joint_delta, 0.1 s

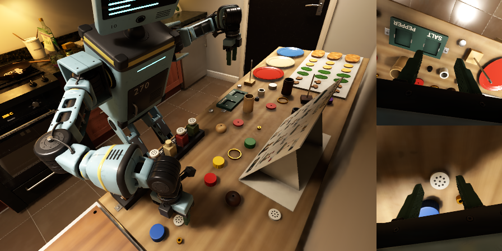R joints 106 50 -85 78 -96 86 -73, 582 -369 874, 1 1 -100, 98 19 1, 56. L joints 128 83 -80 130 -76 105 -126, 345 378 1043, 1 1 -100, -9 100 1, 55. Torso joints 412. Base. Camera 844 -543 1479, -53 56 -64, 78 62 -10

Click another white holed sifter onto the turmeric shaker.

R485495497492493483498500
